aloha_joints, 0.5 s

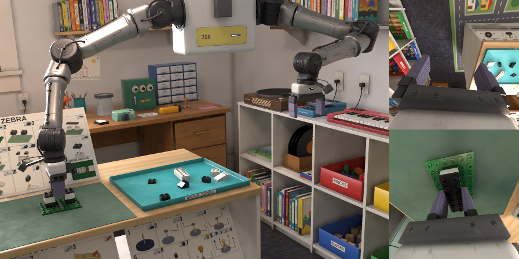R joints 6 73 -53 67 90 -40 -111, 269 -667 841, 0 0 -100, -99 -13 0, 31. L joints 67 48 -95 121 65 -80 76, 393 191 1039, 0 0 -100, 0 -100 0, 94. Torso joints 536. Base. Camera 1779 -664 1379, -93 29 -24, 31 95 -4
[1.162, 0.843, -1.655, 2.118, 1.130, -1.389, 1.327, 1.00, 0.098, 1.270, -0.932, 1.168, 1.577, -0.701, -1.939, 0.33, 0.536, 0.000, 0.000, 0.000]

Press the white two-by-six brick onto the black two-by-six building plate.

[1.163, 0.843, -1.654, 2.119, 1.131, -1.390, 1.328, 1.00, 0.098, 1.270, -0.931, 1.167, 1.577, -0.702, -1.940, 0.49, 0.537, 0.000, 0.000, 0.000]
